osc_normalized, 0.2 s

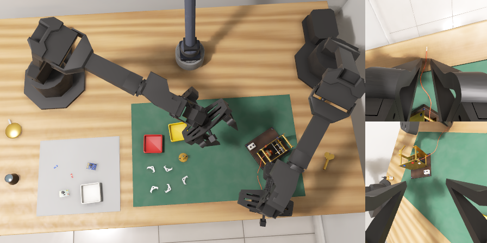R 319 78 147, 20 64 -74, 45 -73 -51, 66. L 518 175 15, 1 -1 -100, -29 -96 0, 14. Camera 530 -54 1071, -27 1 -96, 6 100 0

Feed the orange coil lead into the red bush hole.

[0.000, 0.000, 0.000, 0.000, 0.000, 0.000, -1.00, -0.001, 0.000, -0.017, 0.000, 0.000, 0.000, 0.59]
